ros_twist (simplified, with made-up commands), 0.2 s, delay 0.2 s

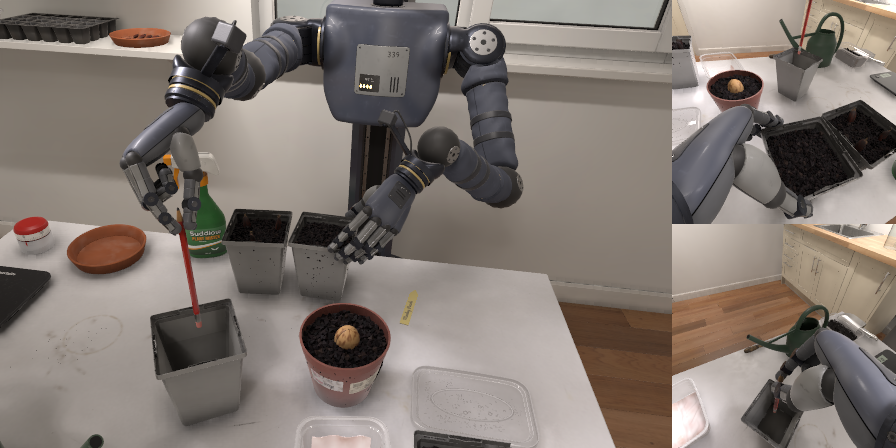R 841 -189 298, 39 36 -84, 68 -73 1, 0, tips 15 38 124, 16 55 125, 6 45 63, -10 43 56, -22 42 51. L 573 -26 133, -6 -67 -74, -100 9 0, 96, tips 16 12 122, 22 -107 124, 4 -108 124, -13 -102 121, -28 -101 104. Camera 1265 40 584, -84 -10 -53, -14 99 3

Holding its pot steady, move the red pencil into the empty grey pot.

right_twist: {linear: {x: 0.008, y: -0.005, z: -0.169}, angular: {x: 0.00, y: 0.00, z: 0.00}}
right_gripper: {position: 0.000}
right_thumb: {thumb_x: 0.000, thumb_y: 0.000, thumb_z: 0.000}
right_index: {index_x: 0.000, index_y: 0.000, index_z: 0.000}
right_middle: {middle_x: 0.000, middle_y: 0.000, middle_z: 0.000}
right_ring: {ring_x: 0.000, ring_y: 0.000, ring_z: 0.000}
right_little: {little_x: 0.000, little_y: 0.000, little_z: 0.000}
left_twist: {linear: {x: 0.000, y: 0.000, z: 0.000}, angular: {x: 0.00, y: 0.00, z: 0.00}}
left_gripper: {position: 0.089}
left_thumb: {thumb_x: 0.000, thumb_y: 0.000, thumb_z: 0.000}
left_index: {index_x: 0.000, index_y: 0.000, index_z: 0.000}
left_middle: {middle_x: 0.000, middle_y: 0.000, middle_z: 0.000}
left_ring: {ring_x: 0.000, ring_y: 0.000, ring_z: 0.000}
left_little: {little_x: 0.000, little_y: 0.000, little_z: 0.000}
